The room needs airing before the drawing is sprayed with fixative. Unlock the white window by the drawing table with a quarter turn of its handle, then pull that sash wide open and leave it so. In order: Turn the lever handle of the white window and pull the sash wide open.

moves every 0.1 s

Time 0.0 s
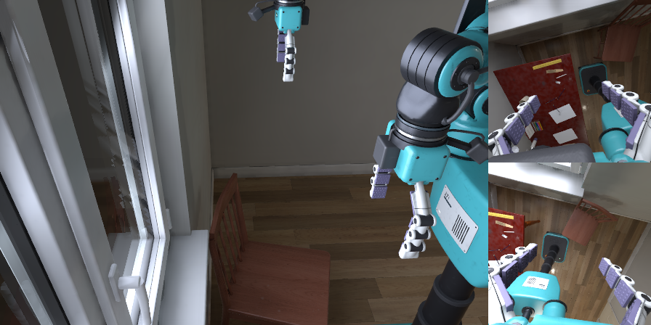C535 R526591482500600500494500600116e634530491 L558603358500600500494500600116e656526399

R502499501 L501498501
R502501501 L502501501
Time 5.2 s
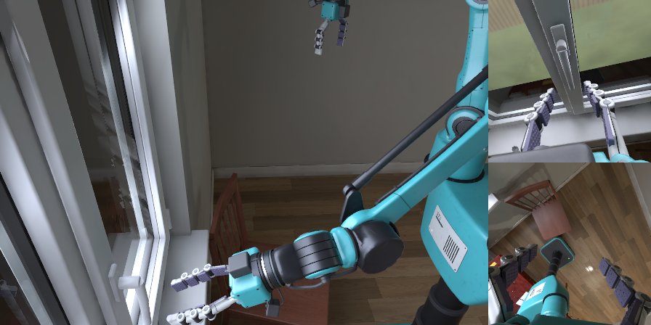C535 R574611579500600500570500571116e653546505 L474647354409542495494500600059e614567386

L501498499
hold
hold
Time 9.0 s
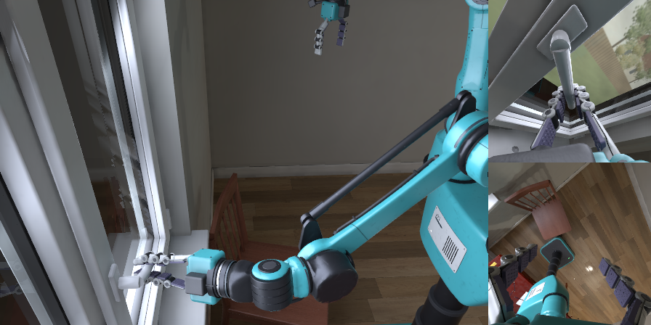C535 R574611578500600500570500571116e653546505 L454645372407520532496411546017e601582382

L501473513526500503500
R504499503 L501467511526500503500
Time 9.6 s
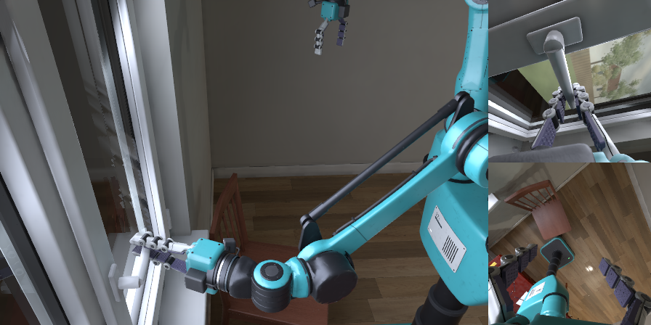C535 R574611578500600500570500571116e653546505 L454635375407502537499400504016e601583381

hold
L502487501504500501500
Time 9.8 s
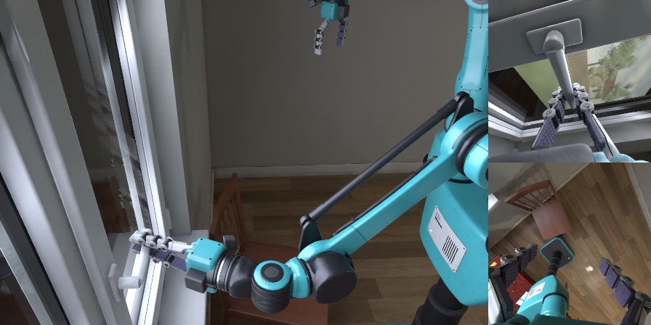C535 R574611578500600500570500571116e653546505 L454634375407501537499400500016e601583381

hold
hold
L506491501499499502500
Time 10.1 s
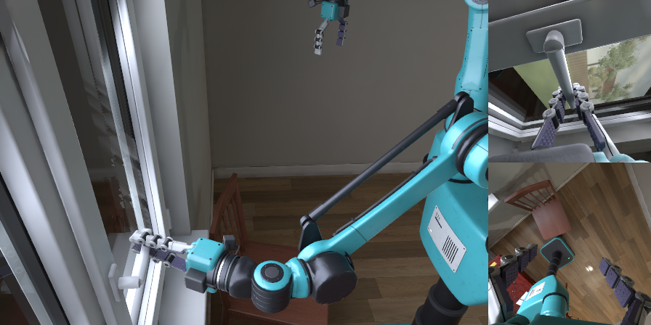C535 R574611578500600500570500571116e653546505 L454634375407501537499400500016e601583381

L512492502497497502500
L520493503497495502500
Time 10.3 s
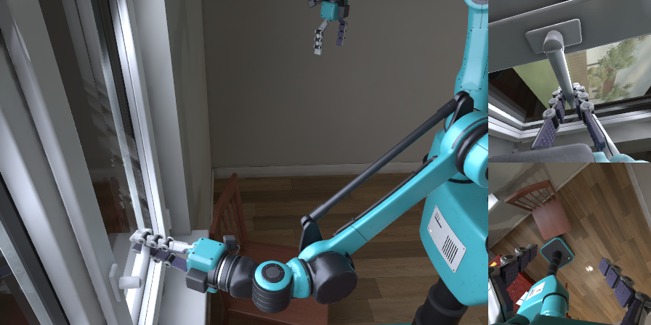C535 R574611578500600500570500571116e653546505 L455634375407500536500400501016e601582382

L529493505497493501500
R504498500 L537493508498490500500
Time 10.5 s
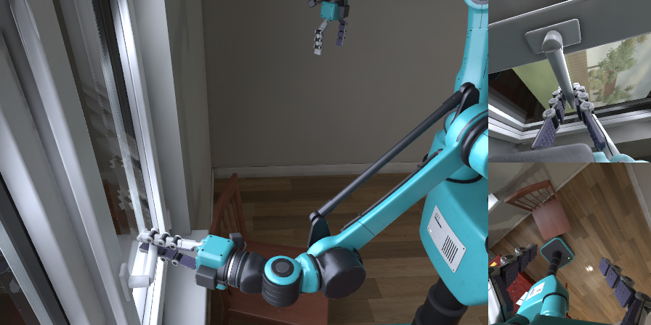C535 R574611579500600500570500571116e653546505 L459634376405500532501400502016e603579383

L544493511498489500500
R503498500 L552495516499486500500
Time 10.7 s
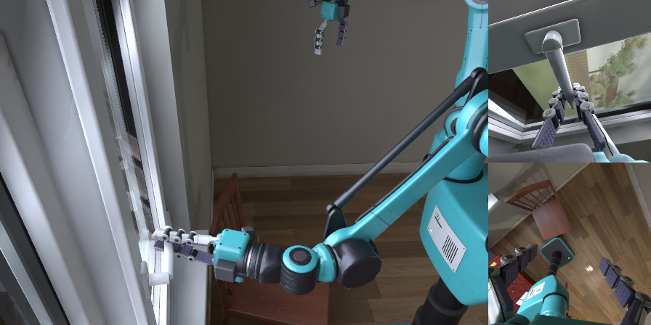C535 R574611578500600500570500571116e653546505 L466634378403500524500400502016e607573386

L557495520499485500500
L560495525499484500500
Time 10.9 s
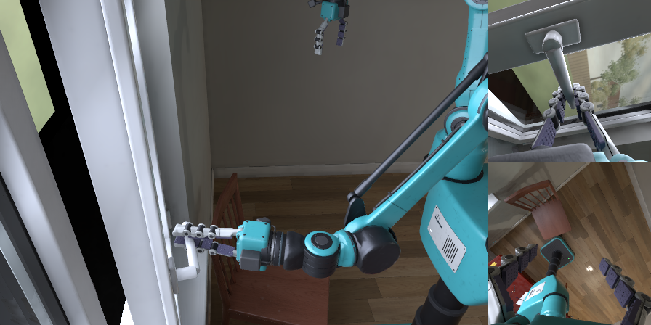C535 R574611578500600500570500571116e653546505 L476634381401500514500400502016e612567391

L559495528499484500500
L556495531498484501500
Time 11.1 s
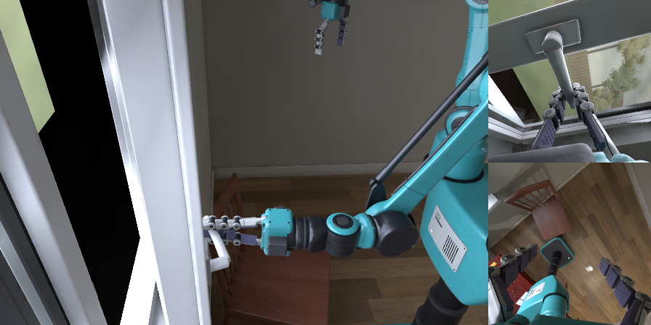C535 R574611579500600500570500571116e653546505 L487634386400501502499400502016e617562396

L554496533498484501500
L552496536498485500500
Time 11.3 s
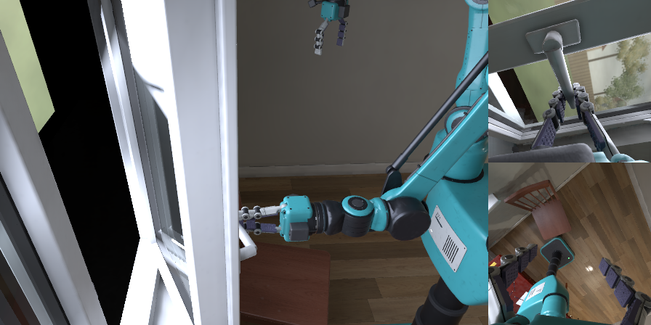C535 R574611579500600500570500571116e653546505 L496634392400501490499400502016e621559402

L550496539499485500500
L548496542499485500500
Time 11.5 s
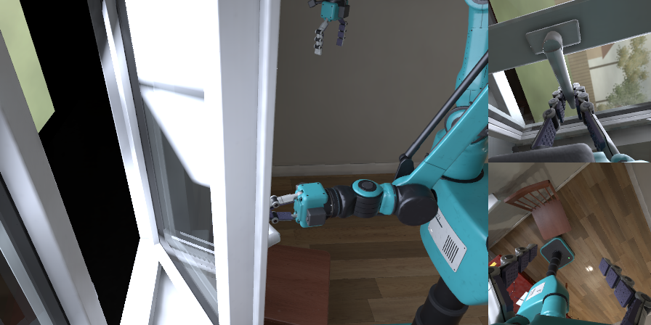C535 R574611579500600500570500571116e653546505 L505634399402500479499400502016e624557408

L546496544499484500500
L543496547498484500500
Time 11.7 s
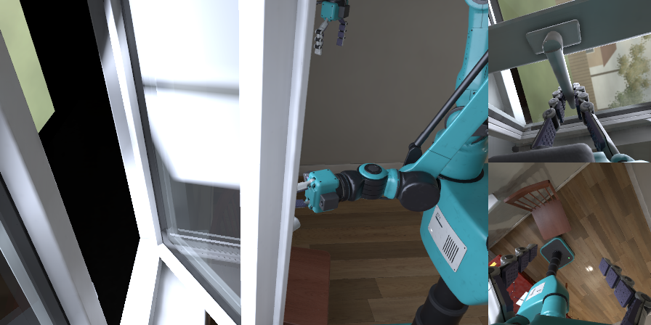C535 R574611579500600500570500571116e653546505 L514634407405501468499400501016e627556415

L539496549498484500500
L536496550498485500500
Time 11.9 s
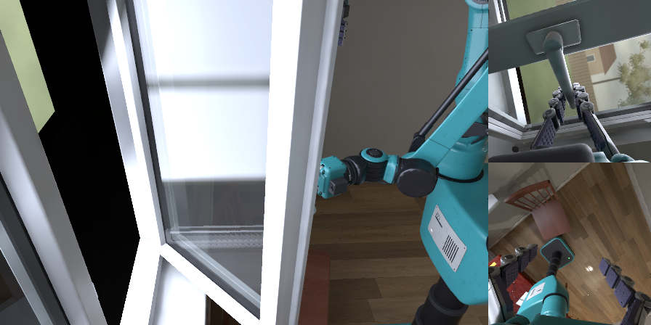C535 R574611579500600500570500571116e653546505 L521634416410500457499400501016e629556422

L533496552498485500500
L530496554499485499500
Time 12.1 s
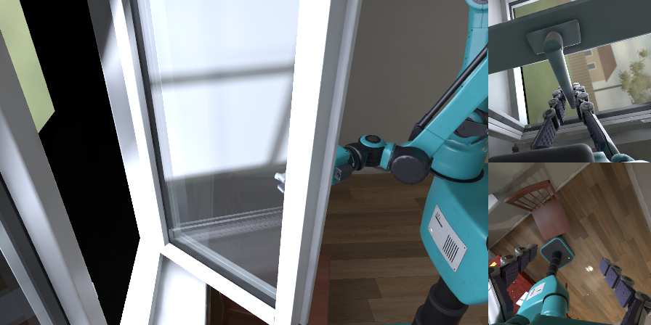C535 R574611579500600500570500571116e653546505 L527634425415500448499400501016e630557429

L527496556499484499500
L524496558499484499500
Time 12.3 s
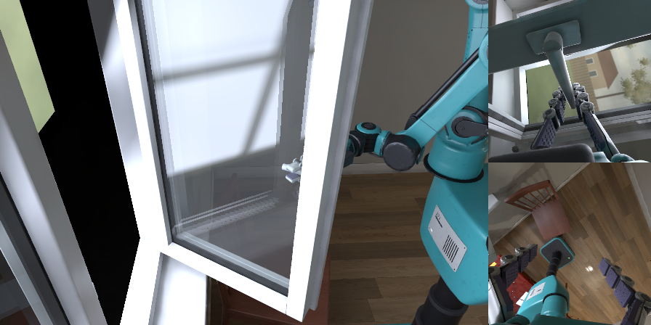C535 R574611579500600500570500571116e653546505 L532634435421501438498400501016e631559436

L521496559498484500500
L517496555498486500500
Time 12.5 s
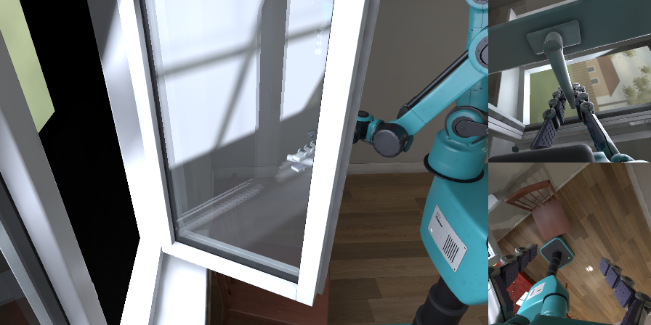C535 R574611579500600500570500571116e653546505 L536634446429501430498400501016e631563443

R502498498 L513496550498488500500
L509496540499491499500
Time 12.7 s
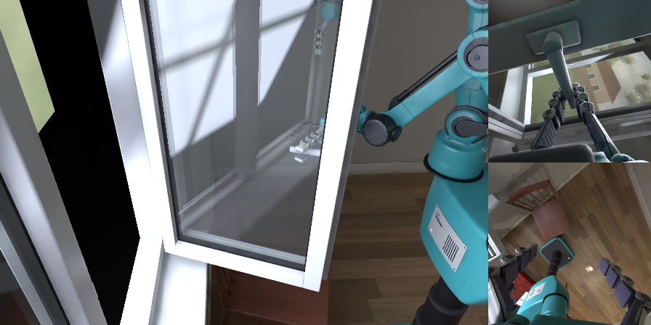C535 R574611579500600500570500571116e653546505 L539634455436500423498400501016e630567449

L506496532499493499500
L504496523499495499500
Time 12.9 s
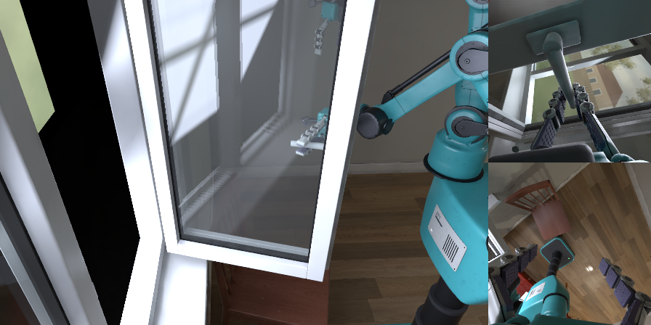C535 R574611579500600500570500571116e653546505 L540634462440501420498400501016e629570453

L503498516499497500500
L502498509499499500500
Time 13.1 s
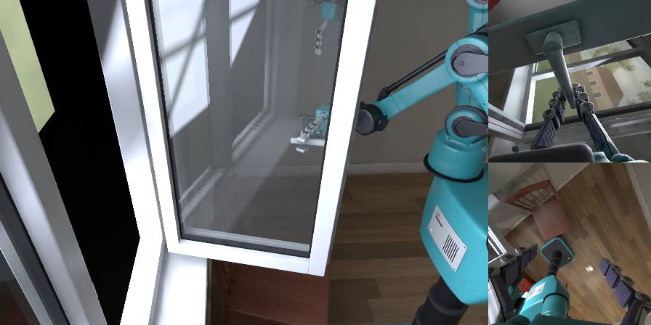C535 R574611579500600500570500571116e653546505 L540634465443500418498400501016e629572455

R502498499 L502498504
hold
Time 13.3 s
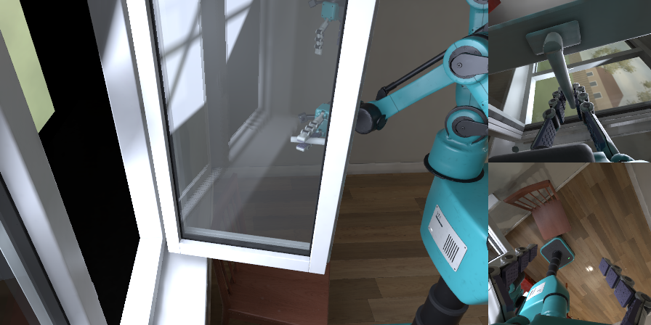C535 R574611579500600500570500571116e653546505 L540634466444500417498400501016e628573456

hold
L501499501499501499540
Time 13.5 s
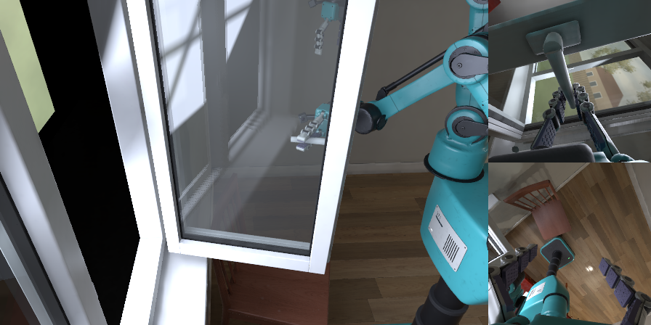C535 R574611579500600500570500571116e653546505 L540634466443500418498400501016e628573456

L501499502499501499540
L502499503500501499540
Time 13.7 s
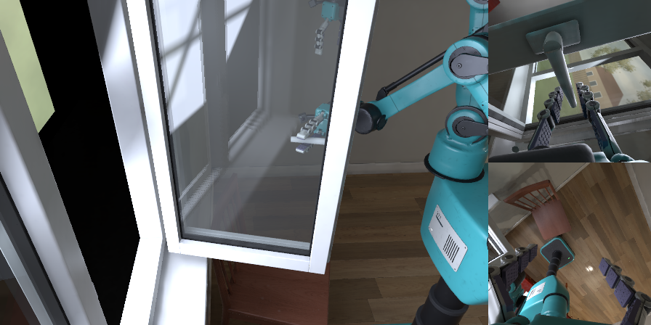C535 R574611579500600500570500571116e653546505 L540634467443500418498400502041e628574456

L502499504500501499529
L504499512500501500500
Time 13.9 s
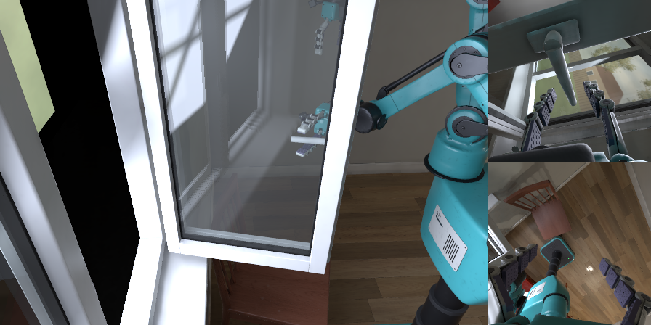C535 R574611579500600500570500571116e653546505 L541634468443500418497400502058e629574456

L505499523500501500500
L508498538500502500500
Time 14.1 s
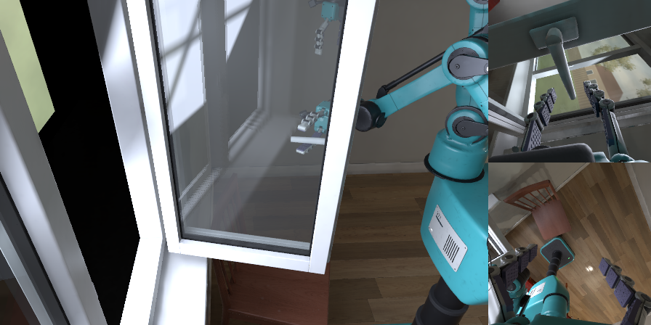C535 R574611579500600500570500571116e653546505 L541634473442500419497400502058e629575458

L510498549500503500500
L510498547500503500500
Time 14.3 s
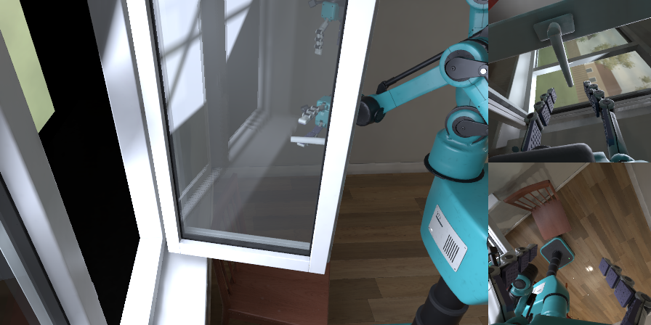C535 R574611579500600500570500571116e653546505 L543634482440500420497400502058e630578461

L508498537500503500500
L505498519
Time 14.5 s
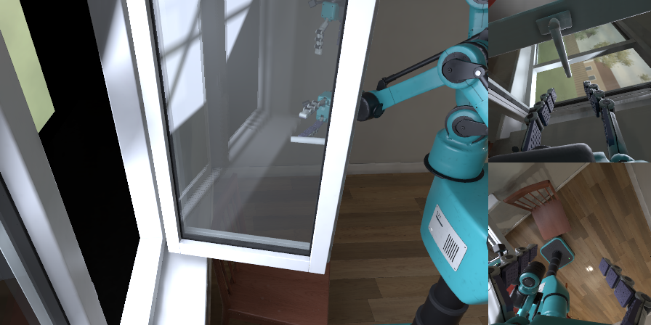C535 R574611579500600500570500571116e653546505 L544634489439500421497400502058e631580465

hold
hold
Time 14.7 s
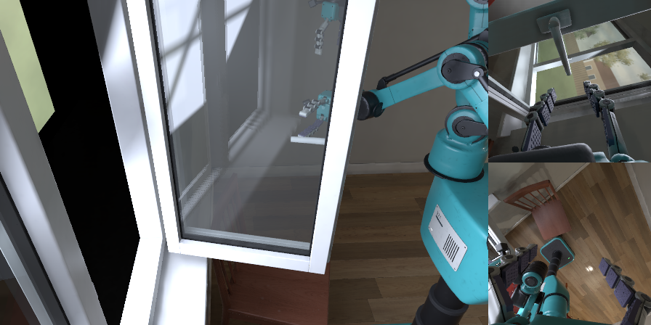C535 R574611579500600500570500571116e653546505 L544634490439500421497400502058e631581465

hold
hold
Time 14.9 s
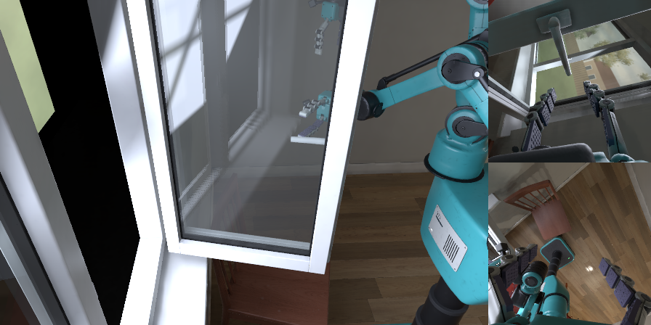C535 R574611579500600500570500571116e653546505 L544634490439500421497400502058e631581465

hold
hold
